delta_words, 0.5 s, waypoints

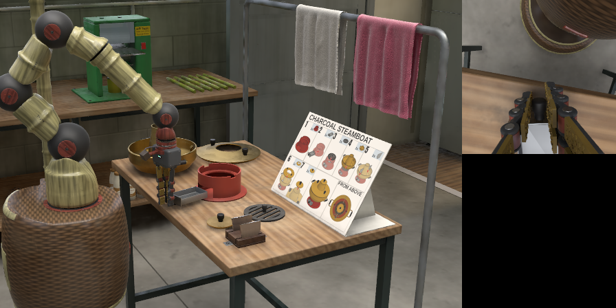R -202 809 1984, -1 100 0, -66 -1 75, 18. Base. Camera 1620, 0 31 95, 100 0 0

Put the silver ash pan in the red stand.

R right 47 down 2 away 40 tipaway 0 close 18 B500500500
